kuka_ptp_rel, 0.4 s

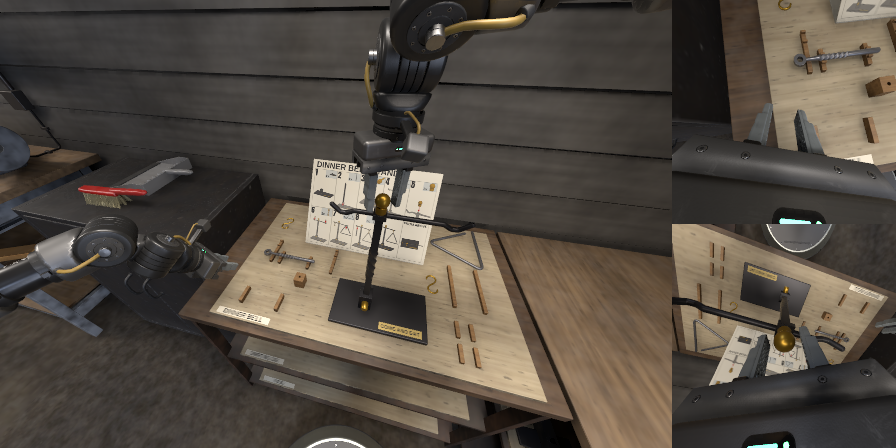R joints 138 11 -110 100 -72 45 162, 465 -85 1161, 0 1 -100, -28 96 1, 42. L joints 63 61 -67 118 -59 -27 96, 554 315 879, 55 -25 -80, -55 -83 -12, 32. Torso joints 692. Base. Head 0 41. Camera 134 0 1396, 75 0 -66, 0 -100 0

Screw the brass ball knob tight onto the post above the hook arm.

R: PTP_REL {A1 2.35, A2 -0.80, A3 -4.11, A4 0.57, A5 4.88, A6 1.67, A7 -30.65}
R: GRIP(39.3)
L: PTP_REL {A1 -0.06, A2 0.02, A3 -0.01, A4 -0.01, A5 0.08, A6 -0.01, A7 -0.07}
